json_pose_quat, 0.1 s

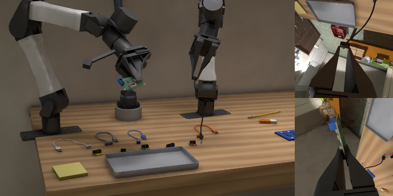R 366 -121 233, 78 31 -54, -53 -11 -84, 9. L 321 96 227, 44 -47 -77, 45 85 -27, 16. Camera 1472 -577 501, -88 39 -26, 40 92 2
{"right": {"position": [0.366, -0.121, 0.233], "rotation": [0.410, -0.702, 0.525, -0.252], "gripper": 0.009}, "left": {"position": [0.321, 0.096, 0.227], "rotation": [0.277, 0.183, 0.922, -0.200], "gripper": 0.016}}

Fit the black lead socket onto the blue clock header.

{"right": {"position": [0.351, -0.099, 0.233], "rotation": [0.420, -0.720, 0.499, -0.236], "gripper": 0.000}, "left": {"position": [0.342, 0.084, 0.275], "rotation": [0.290, 0.193, 0.896, -0.277], "gripper": 0.006}}
